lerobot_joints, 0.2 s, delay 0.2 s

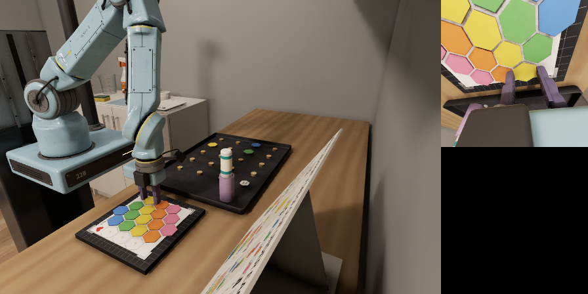R joints -19 46 -30 127 57 28 18, 462 -33 808, 1 0 -100, -100 -1 -1, 34. Torso joints 517. Base. Camera 883 -437 1184, -45 80 -39, 88 48 -2
{"j1.pos": -19.0, "j2.pos": 45.6, "j3.pos": -30.3, "j4.pos": 126.8, "j5.pos": 56.8, "j6.pos": 27.8, "j7.pos": 17.9, "grip.pos": 47, "t1.pos": 517.0, "forward.pos": 0.0, "left.pos": 0.0, "turn_left.pos": 0.0}

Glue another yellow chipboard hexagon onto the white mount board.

{"j1.pos": -18.9, "j2.pos": 45.6, "j3.pos": -30.2, "j4.pos": 126.8, "j5.pos": 56.7, "j6.pos": 27.7, "j7.pos": 17.5, "grip.pos": 68, "t1.pos": 517.0, "forward.pos": 0.0, "left.pos": -0.1, "turn_left.pos": 0.0}
